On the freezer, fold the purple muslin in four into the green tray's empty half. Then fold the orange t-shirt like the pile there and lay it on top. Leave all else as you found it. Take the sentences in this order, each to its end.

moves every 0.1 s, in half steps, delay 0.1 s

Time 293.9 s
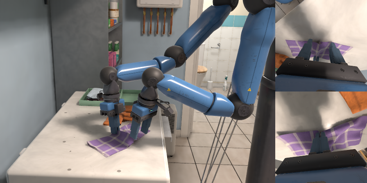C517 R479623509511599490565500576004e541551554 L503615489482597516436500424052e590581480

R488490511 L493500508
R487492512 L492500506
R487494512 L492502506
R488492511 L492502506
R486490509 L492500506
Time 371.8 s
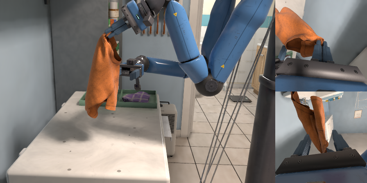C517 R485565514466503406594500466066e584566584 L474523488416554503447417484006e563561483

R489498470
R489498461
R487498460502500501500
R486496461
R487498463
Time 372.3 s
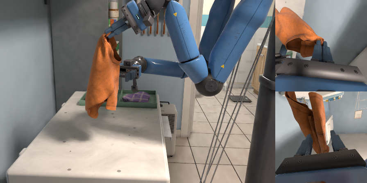C517 R482565504466503406594500466055e578565581 L474523488416554503447417484006e563561483

R490496462500502500500
R490498465
R494498479
R498500493
hold
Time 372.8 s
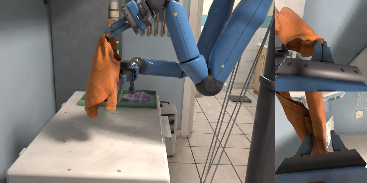C517 R479564497465503406594500465055e575564579 L474523488416554503447417484006e563561483

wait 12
R500498500500500500483
hold
hold
hold
hold
hold
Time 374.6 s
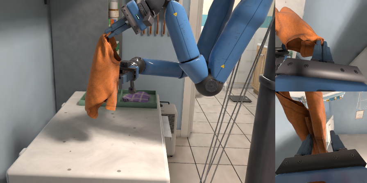C517 R479564497465503406594500465039e575564579 L474523488416554503447417484006e563561483

hold
hold
R502500501500500500486
hold
hold
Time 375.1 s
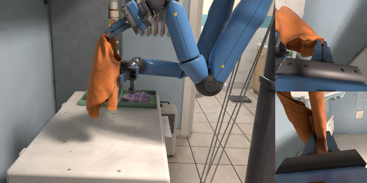C517 R480564497465503406594500465024e575564579 L474523488416554503447417484006e563561483

hold
R500500500500500500490
R500500500500500500490
R500498500500500500496
hold
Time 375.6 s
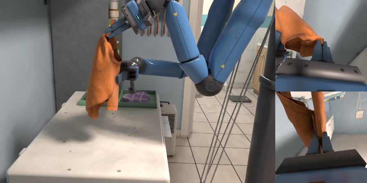C517 R480564497465503406594500465014e575564579 L474523488416554503447417484006e563561483

hold
hold
hold
hold
R501500498500500500495
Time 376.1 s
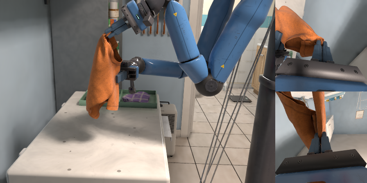C517 R480564497465503406594500465009e575564579 L474523488416554503447417484006e563561483

R501500498500500500495
hold
hold
hold
hold
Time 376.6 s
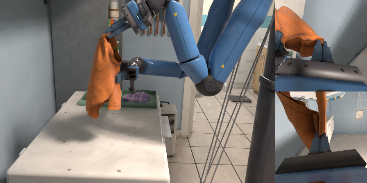C517 R480564497465503406594500465006e575564579 L474523488416554503447417484006e563561483

hold
hold
hold
hold
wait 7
R500496506506498502500 L501502498510494501500
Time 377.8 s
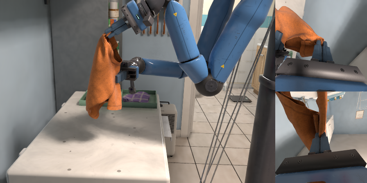C517 R480564497465503406594500465006e575564579 L474523488416554503447417484006e563561483

R499494513510498504500 L500504497521486500500
R498494514512498505500 L501504496526484501500
R499494513512498505500 L501504496526484501500
R499492513512498505500 L501504496527482500500
R499492513512498505500 L501506496525482498500
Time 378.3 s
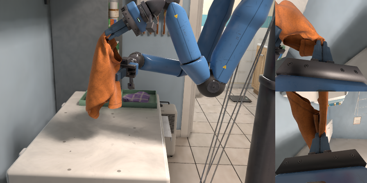C517 R479563501467512406594508468006e575564580 L474524487415553502451424458006e564562482

R498494511512498505500 L501506496525484498500
R499494513512498505500 L501504496527484500500
R498492514512498505500 L503504497526482501500
R498492514510498504500 L503504497526482501500
R498494514510498504500 L500504497527484500500
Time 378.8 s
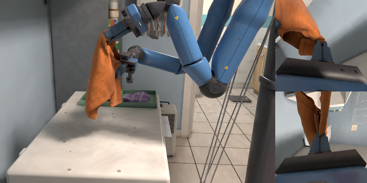C517 R479561504468521408594515471006e573563580 L474526486415553502460438433006e566563482

R499494513512498505500 L501504496525484498500
R499492513513498503500 L501504496525482498500
R499494513513498503500 L503504497527482500500
R499494513512498505500 L501506498526484501500
R499494513512498505500 L501506496526484501500
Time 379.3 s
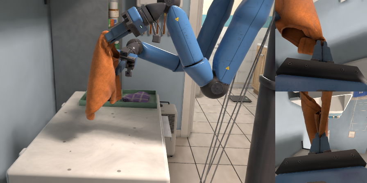C517 R479559508469530410594522474006e572563580 L474528485416553501472457414006e568563481

R498490511513500506500 L501506496527484497500
R498490509513502509500 L501504496528484495500
R499492507515502507500 L500506494528484495500
R499492507515502507500 L500508494528484495500
R499490507516502509500 L501506496528484495500
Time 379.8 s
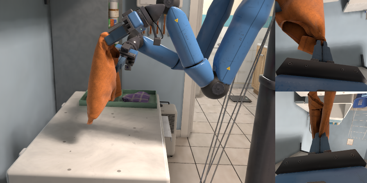C517 R478557511465539415592531477006e571562580 L474530483417556503485482403006e567563481

R499490507516502509500 L501506496528484495500
R501488508513504509500 L501506496528482495500
R499490510513504509500 L501506496528482495500
R498492509516502509500 L500506497528484495500
R499490507516502509500 L500506497528484495500
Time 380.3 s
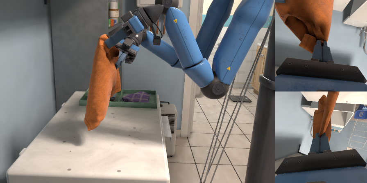C517 R478554513460548422589542480006e570562579 L475531483420559505500509400006e566563480

R499490507515504507500 L500506494528484495500
R499490510515504507500 L501506496528484495500
R499490510516502509500 L501506496528484495500
R498490509515502510500 L501506496528484495500
R498488509513502509500 L501506496528484495500
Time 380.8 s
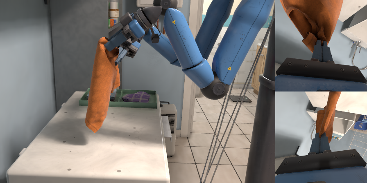C517 R477552515453555431584552484006e569562577 L474533481422561509516535408006e566563478

R499488510515504507500 L500506497528484495500
R499490507515506507500 L500506497531486492500
R499490504515508507500 L500508497532490491500
R499488502515508507500 L501508496532490491500
R499488502515508507500 L501506496533490489500
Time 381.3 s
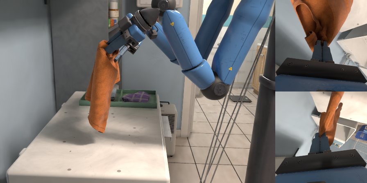C517 R477549517446561442579559487006e568561575 L474536481425564518530557424006e566562476

R499490504515508507500 L501506498533490489500
R499490504515508507500 L501508498533490489500
R499488504515508507500 L501508498533490489500
R499486504515508507500 L500506497530490489500
R499488504513508509500 L500506497532490491500
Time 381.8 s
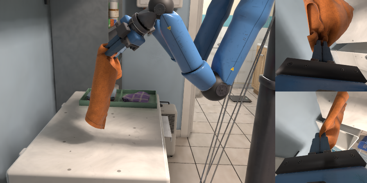C517 R476546518437564455574566490006e568560571 L475538480430564531544573448006e565562473

R500488503513508509500 L500506500533492489500
R502488504515508507500 L501506498533490489500
R499488504515508507500 L500504497533490489500
R499488504515508507500 L500506497533490489500
R499488504515508507500 L500506497532490491500
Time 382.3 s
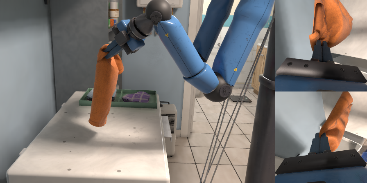C517 R476543519430564469568573494006e568559568 L474539480433559545555580477006e567562470

R499486504515508507500 L500506497532490491500
R502486504515508507500 L500504497530490489500
L501502498519494493500
R502498501502502501500
hold
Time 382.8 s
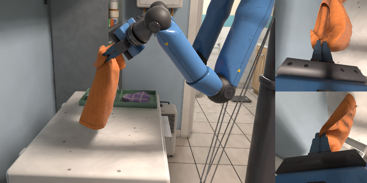C517 R476540520425563479565576498006e568559565 L474541479434554552562579498006e568563469

hold
hold
hold
hold
hold
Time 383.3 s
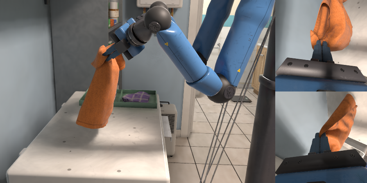C517 R476541520425563479565576497006e568559565 L474541479434554552562579497006e569563469

hold
hold
hold
hold
hold
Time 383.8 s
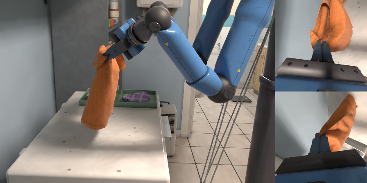C517 R476541520425563479565576497006e568559565 L474541479434554552562579497006e569563469

hold
hold
hold
hold
hold
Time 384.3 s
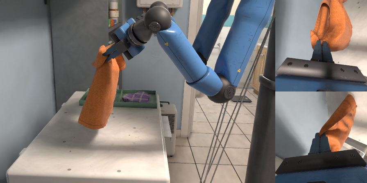C517 R476541520425563479565576497006e568559565 L474541479434554552562579497006e569563469

hold
hold
hold
hold
hold
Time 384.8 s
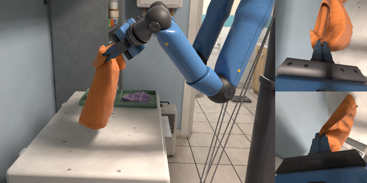C517 R476541520425563479565576497006e568559565 L474541479434554552562579497006e569563469

hold
hold
R494500513502500501500 L492502512497502500500
R485502527 L486502525
R482504532 L484502531494502500500
R482504532500502500500 L482502530494504500500
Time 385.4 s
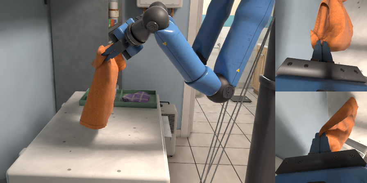C517 R474541523425563479564577498006e567559567 L473541483434554552562579495006e567562471

R484502531502502501500 L482502530494504500500
R484502531 L484502528496504502500
R481502534501502498500 L481504531496504499500
R476504537 L478506537494504498500
R474504539500500497500 L474504539493504499500
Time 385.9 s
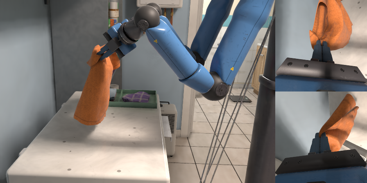C517 R469542532425563481565576498006e565559570 L467542491437557552561578488006e562561473

R475506541501500496500 L473504540493506499500
R475504541 L473504540493506499500
R476504540500500497500 L474506539493504499500
R476504540501502496500 L477504538493504499500
R476504540501502496500 L477502538493506499500
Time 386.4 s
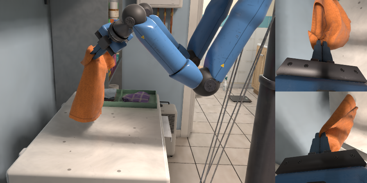C517 R462544542427565481567574498006e562558574 L461544501440561551561577481006e557559476

R474504539 L474504539494506498500
R474506539500500497500 L474504536494506498500
R480504533501500496500 L479504530493504499500
R485502524 L486504522494504500500
R490502518500500497500 L490504518494504500500
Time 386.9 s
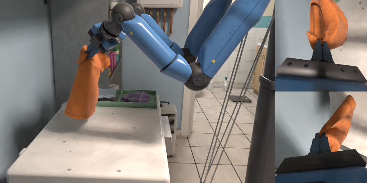C517 R455545553429568482570572498006e556556578 L454545512444566550561574472006e550555481

R490504518 L490502518494504500500
R489504519500500497500 L489502519
R489502519 L488504516497502500500
R494502513 L492502509497502500500
L497500503
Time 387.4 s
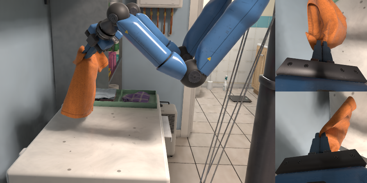C517 R452546558431570482571570498006e554555580 L450546517445567550560573467006e547553483

hold
hold
R501498498
hold
hold
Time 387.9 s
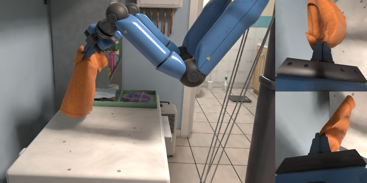C517 R452546558431570482571570498006e554555580 L450546517445567550560573467006e547553483

L500498497
hold
hold
hold
hold
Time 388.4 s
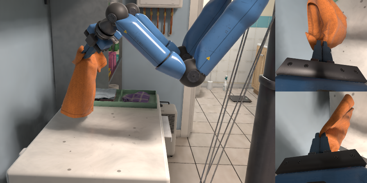C517 R452546558431570482571570498006e554555580 L450546517445567550560573467006e547553483

hold
hold
hold
hold
hold
